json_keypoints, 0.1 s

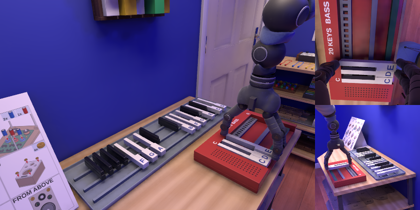R 632 -200 63, 0 3 -100, -100 -4 0, 139, tips 0 -81 177, 15 80 179, -15 81 179. Base. Camera 442 356 438, 66 -61 -43, -69 -72 -3
{"arm": {"points": [631.5, -203.1, 182.6, 711.4, -196.7, 63.0, 552.4, -202.8, 62.3], "thumb": [0.0, -80.8, 177.4], "index": [15.2, 80.4, 178.6], "middle": [-15.2, 81.0, 178.9]}, "base": [0.0, 0.0, 0.000]}

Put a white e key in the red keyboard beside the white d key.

{"arm": {"points": [631.3, -203.3, 179.2, 703.8, -197.1, 59.6, 559.8, -202.6, 58.9], "thumb": [0.0, -71.0, 179.4], "index": [15.2, 73.4, 180.1], "middle": [-15.2, 73.4, 180.9]}}
